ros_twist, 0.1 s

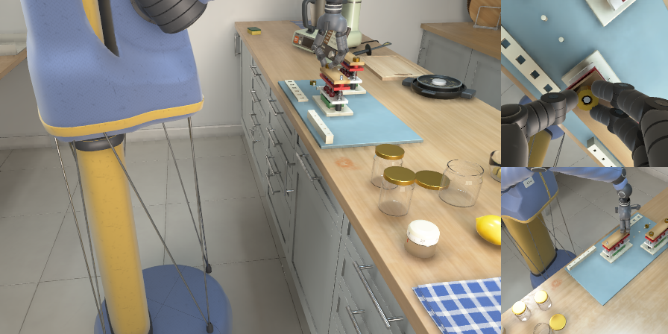R 732 48 1085, 0 0 -100, 52 -85 1, 13, tips 0 -19 175, 15 17 176, -15 17 177. Base. Camera -206 -1273 1518, 37 79 -48, 91 -42 0

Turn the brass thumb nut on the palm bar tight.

twist: {linear: {x: 0.004, y: 0.005, z: -0.001}, angular: {x: 0.02, y: -0.07, z: -1.91}}
gripper: {position: 0.000}
thumb: {thumb_x: 0.000, thumb_y: 0.000, thumb_z: 0.000}
index: {index_x: 0.000, index_y: 0.000, index_z: 0.000}
middle: {middle_x: 0.000, middle_y: 0.000, middle_z: 0.000}
cmd_vel: {linear: {x: 0.000, y: 0.000}, angular: {z: 0.00}}
